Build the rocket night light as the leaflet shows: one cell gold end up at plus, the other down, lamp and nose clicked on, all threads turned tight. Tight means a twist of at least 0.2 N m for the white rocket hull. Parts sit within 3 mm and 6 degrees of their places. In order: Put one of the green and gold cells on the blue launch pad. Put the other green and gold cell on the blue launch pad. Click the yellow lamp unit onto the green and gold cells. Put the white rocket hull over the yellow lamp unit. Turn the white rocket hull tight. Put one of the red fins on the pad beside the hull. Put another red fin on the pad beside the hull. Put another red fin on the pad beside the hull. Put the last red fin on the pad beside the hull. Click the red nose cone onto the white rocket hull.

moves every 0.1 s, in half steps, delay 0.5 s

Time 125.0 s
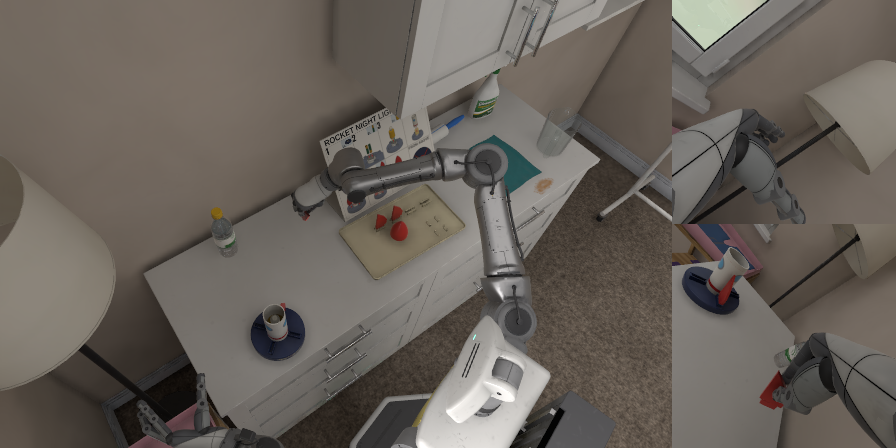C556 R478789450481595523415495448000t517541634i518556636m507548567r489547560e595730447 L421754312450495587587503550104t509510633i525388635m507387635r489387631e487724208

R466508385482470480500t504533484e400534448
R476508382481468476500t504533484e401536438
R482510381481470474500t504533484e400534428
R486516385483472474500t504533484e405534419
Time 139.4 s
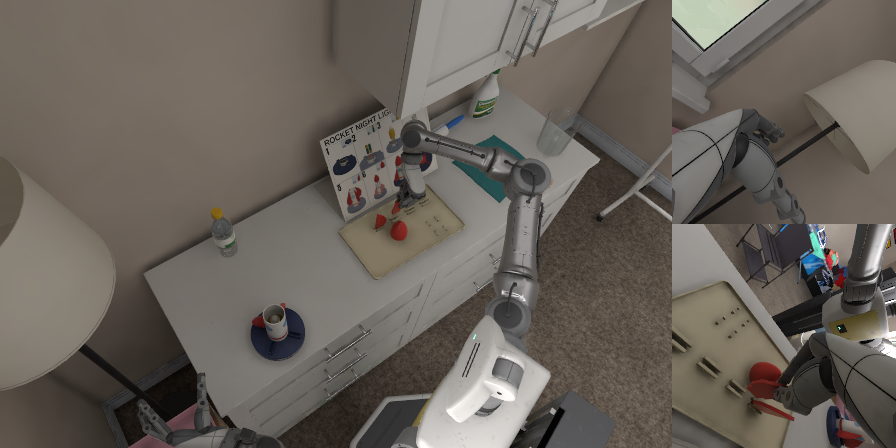C556 R556803472457590491549515414000t517541634i518556635m507549568r489546560e635749452 L421754313450495587587503550104t509510633i525388635m507387635r489387631e486724208

R472448384507542489500t503532484e493474493
R460458384503540490500t503532484e470474501
R450468383499536490500t503532484e448472507
R442478385495534490500t503532484e433470511
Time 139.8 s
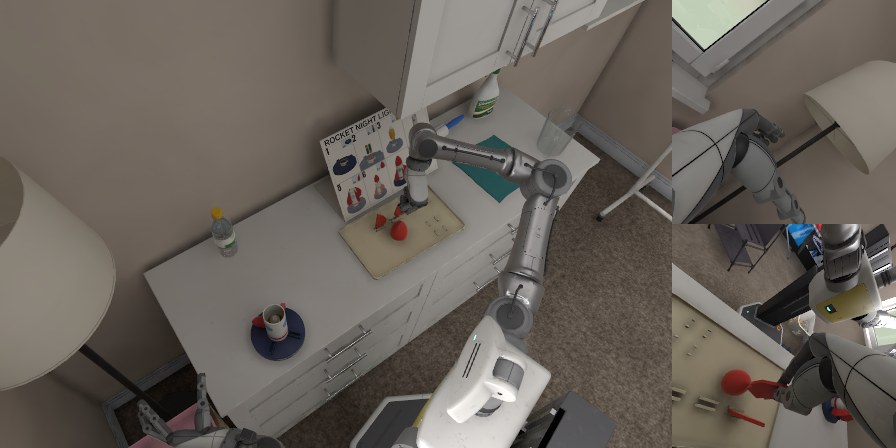C556 R555791458461592509528521406000t517541634i518556635m507549568r489546560e644743447 L421754312450495587587503550104t509510633i525388635m507387635r489387631e486724208

R438484386491534493500t503532484e423470510
R434490388489532495500t503532484e414470507
R432496390489528495500t503532484e408470502
R431500393490528497500t503532484e403468496
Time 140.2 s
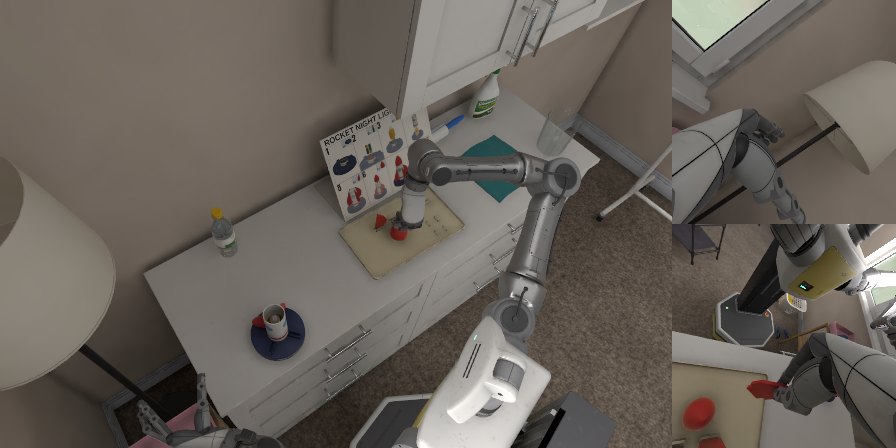C556 R550780435475593525501526404000t517541633i518556635m507549568r489546560e643737445 L421754312450495587587503550104t509510633i525388635m507387635r489387631e486724208

R429504393490528499500t503532484e402468490
R429506393488528499500t503532484e402470484
R429508393488526501500t503532484e401470476
R431510393488526501500t503532484e402468468
